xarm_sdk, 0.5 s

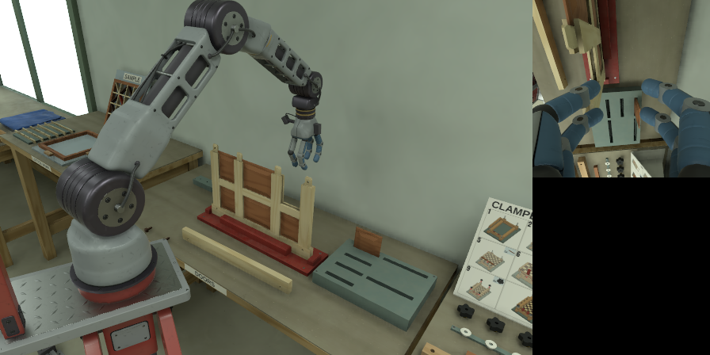R 395 -622 343, 1 -7 -100, 39 -92 7, 45, tips 18 -30 147, 18 31 147, -18 30 147, -18 -30 147. Base. Camera -582 21 872, 79 -41 -45, -45 -89 1
arm.set_servo_cartesian([394.6, -622.4, 342.6, 176.0, 1.1, 22.9])
arm.set_gripper_position(303)
arm.move_thumb(18.5, -30.3, 146.7)
arm.move_index(18.4, 30.6, 146.8)
arm.move_middle(-18.4, 30.2, 146.5)
arm.move_ring(-18.4, -30.4, 146.8)
base.move(0.0, 0.0, 0.0)

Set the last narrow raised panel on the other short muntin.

arm.set_servo_cartesian([306.4, -705.8, 302.1, 177.8, 1.1, 22.8])
arm.set_gripper_position(304)
arm.move_thumb(18.5, -30.4, 146.7)
arm.move_index(18.4, 30.5, 146.7)
arm.move_middle(-18.4, 29.8, 146.5)
arm.move_ring(-18.4, -30.7, 146.8)
base.move(0.1, 0.0, 0.0)
